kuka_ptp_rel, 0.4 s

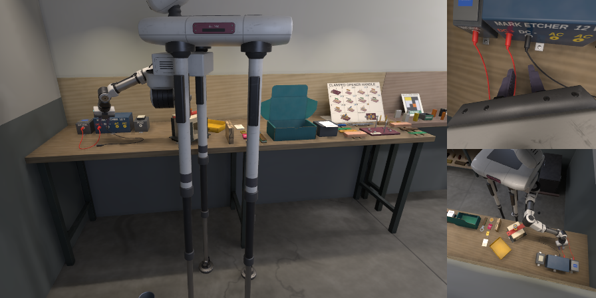R joints 77 104 -111 100 71 -56 -92, 765 -333 891, 37 -32 -87, -79 -60 -11, 28. Torso joints 661. Base. Camera -178 1101 1366, 13 -92 -38, -99 -14 0

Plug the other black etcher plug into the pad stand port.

PTP_REL {A1 3.55, A2 1.54, A3 0.46, A4 6.19, A5 1.90, A6 5.79, A7 -14.12}
GRIP(28.9)
